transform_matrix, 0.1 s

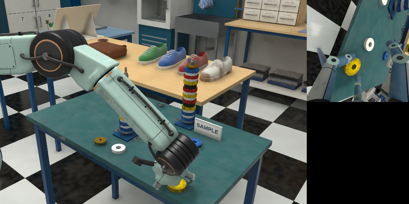R 349 -487 38, 47 46 -75, 87 -10 49, 94, tips 0 -15 147, 71 41 147, -59 34 147. Base. Camera -248 -930 612, 70 58 -41, 65 -76 2
matrix: -0.151 0.869 0.471 0.349 0.881 -0.098 0.463 -0.487 0.449 0.485 -0.751 0.038; gripper: 0.094; thumb: 0.000 -0.015 0.147; index: 0.071 0.041 0.147; middle: -0.059 0.034 0.147
base: 0.000 0.000 0.000

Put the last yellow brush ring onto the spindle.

matrix: -0.150 0.869 0.472 0.353 0.881 -0.100 0.463 -0.491 0.449 0.485 -0.750 0.026; index: 0.071 0.040 0.146
